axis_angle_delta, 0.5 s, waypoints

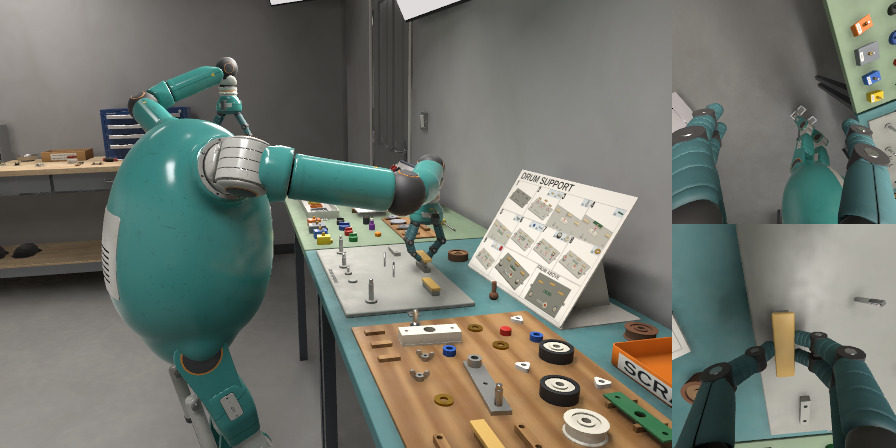R 539 -151 44, -5 3 -100, -94 34 6, 15, tips 0 -16 144, 12 16 146, -12 16 146. L 260 542 326, -1 2 -100, 65 -76 -2, 126, tips 0 75 145, 12 -74 147, -12 -74 147. Base. Camera -333 -1211 469, 48 84 -24, 87 -50 -2

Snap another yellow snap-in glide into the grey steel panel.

right position: 0.2 0.3 -0.7; rotation: -0.51 0.80 0.32 1.5; gripper: 0.0; thumb: 0.0 3.5 -2.2; index: 0.0 -3.3 -1.8; middle: 0.0 -3.2 -1.7
base: 0.0 0.0 0.0
